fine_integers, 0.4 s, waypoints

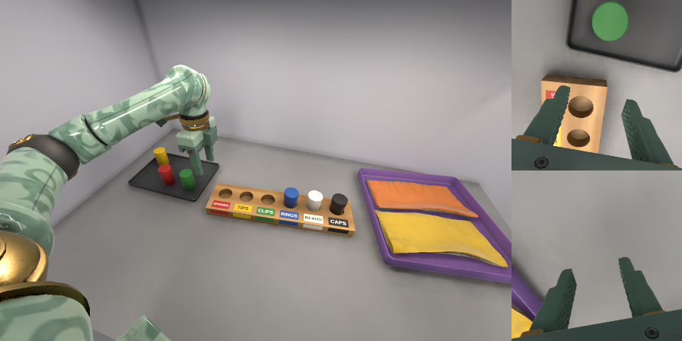R 433 -271 908, 1 -1 -100, -99 -14 -1, 45. L 481 399 921, 0 0 -100, 97 24 0, 54. Base. Head 32 41. Camera 178 44 1287, 64 39 -66, 52 -85 0
43339,-27082,90779,23746,-20542,161,4452,48137,39854,92132,19381,24685,-13,5398,0,0,0,5500,7224

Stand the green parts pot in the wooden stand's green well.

43335,-27081,90779,23742,-20538,168,4452,46155,46758,90644,19388,24691,36,5399,-2,3,-1,5481,7232
